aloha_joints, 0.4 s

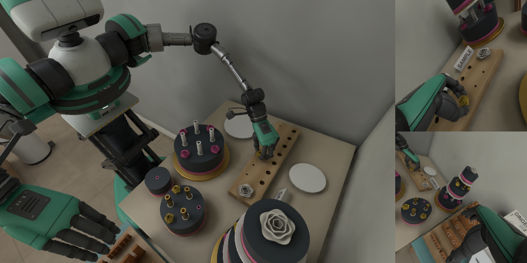R joints 57 60 -19 108 74 -90 6, 519 -294 314, 1 0 -100, 91 41 1, 96, tips 15 -12 123, 21 106 124, 4 106 125, -13 107 122, -28 104 102. L joints 92 47 -105 73 93 -33 -3, 644 237 54, 0 0 -100, -88 48 0, 21, tips 14 -27 125, 24 -63 126, 6 -64 126, -10 -40 65, -21 -39 59. Torso joints 222. Base. Camera 796 -237 678, -49 50 -71, 78 62 -11
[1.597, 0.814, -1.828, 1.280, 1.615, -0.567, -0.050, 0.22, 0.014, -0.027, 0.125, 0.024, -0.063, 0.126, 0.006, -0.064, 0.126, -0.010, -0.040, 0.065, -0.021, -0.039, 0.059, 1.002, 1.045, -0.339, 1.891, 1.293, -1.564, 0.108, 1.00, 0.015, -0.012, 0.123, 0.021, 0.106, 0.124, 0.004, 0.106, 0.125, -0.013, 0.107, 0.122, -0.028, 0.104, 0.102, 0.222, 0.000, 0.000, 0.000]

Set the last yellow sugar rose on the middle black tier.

[1.692, 0.826, -1.831, 1.364, 1.620, -0.645, -0.025, 0.06, 0.016, -0.039, 0.122, 0.023, -0.055, 0.124, 0.006, -0.059, 0.124, -0.010, -0.040, 0.061, -0.020, -0.040, 0.056, 1.000, 1.045, -0.339, 1.891, 1.293, -1.562, 0.107, 1.00, 0.015, -0.012, 0.123, 0.021, 0.106, 0.124, 0.004, 0.106, 0.125, -0.013, 0.107, 0.122, -0.028, 0.104, 0.102, 0.223, 0.000, 0.000, 0.000]
